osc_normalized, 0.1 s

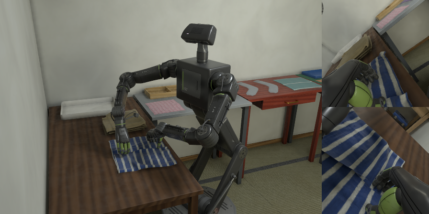R 466 -145 25, -5 -19 -98, 27 94 -20, 43, tips 15 18 125, 21 76 125, 4 75 125, -13 76 122, -28 78 109. L 284 -90 27, -7 -23 -97, 26 93 -25, 43, tips 15 -18 124, 21 -76 126, 4 -76 125, -13 -76 122, -28 -78 109. Base. Camera 1174 1239 899, -53 -76 -37, -82 58 -1

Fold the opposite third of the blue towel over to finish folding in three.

[-0.002, -0.026, 0.045, 0.000, 0.000, 0.000, 0.11, 0.000, 0.000, 0.000, 0.000, 0.000, 0.000, 0.000, 0.000, 0.000, 0.000, 0.000, 0.000, 0.000, 0.000, 0.000, -0.011, -0.026, 0.046, 0.000, 0.000, 0.000, 0.10, 0.000, 0.000, 0.000, 0.000, 0.000, 0.000, 0.000, 0.000, 0.000, 0.000, 0.000, 0.000, 0.000, 0.000, 0.000, 0.000, 0.000, 0.000]
